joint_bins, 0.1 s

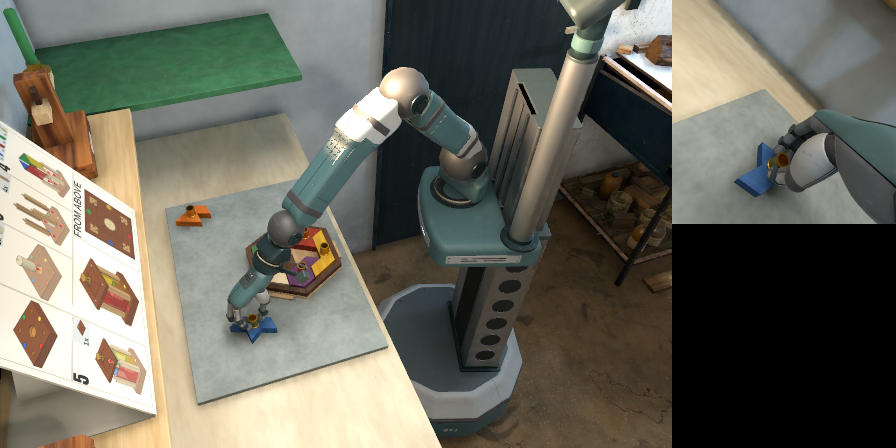R joints -34 33 100 11 8, 561 360 50, -5 7 -100, 89 46 -1, 17, tips 15 31 124, 24 62 125, 6 64 125. Torso joints 572. Base. Camera 377 1042 1058, 0 -69 -72, -100 1 -1

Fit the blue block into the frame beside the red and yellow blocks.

127 128 129 127 121 3 128 128 128 128 128 128 128 128 128 128 128 128 128
